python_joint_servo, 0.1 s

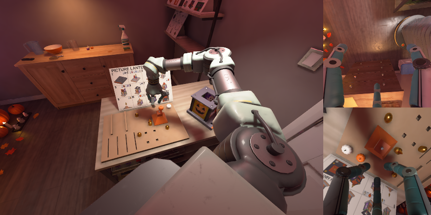R joints 95 54 -108 89 -113 90 117, 522 -364 138, 0 0 -100, 32 95 0, 38, tips 0 -27 147, 23 13 146, -23 14 147. L joints 52 96 -39 116 -124 124 -110, 308 503 277, 0 0 -100, 0 -100 0, 142, tips 0 82 147, 71 -41 147, -71 -41 147. Torso joints 410. Base. Head -40 46. Camera 86 -51 646, 53 -45 -72, -65 -76 0
right.servo_j([1.653, 0.934, -1.893, 1.553, -1.975, 1.567, 2.041])
right.gripper.move(0.038)
right.move_thumb(0.000, -0.027, 0.147)
right.move_index(0.023, 0.013, 0.146)
right.move_middle(-0.023, 0.014, 0.147)
left.servo_j([0.900, 1.667, -0.681, 2.030, -2.172, 2.164, -1.923])
left.gripper.move(0.142)
left.move_thumb(0.000, 0.082, 0.147)
left.move_index(0.071, -0.041, 0.147)
left.move_middle(-0.071, -0.041, 0.147)
torso.move(0.410)
base.move(0.000, 0.000, 0.000)
head.move(-0.701, 0.800)

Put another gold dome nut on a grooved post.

right.servo_j([1.592, 0.748, -1.880, 1.403, -1.951, 1.517, 1.884])
right.move_thumb(0.000, -0.027, 0.146)
right.move_index(0.024, 0.013, 0.146)
right.move_middle(-0.024, 0.014, 0.147)
left.servo_j([0.900, 1.668, -0.682, 2.030, -2.170, 2.162, -1.922])
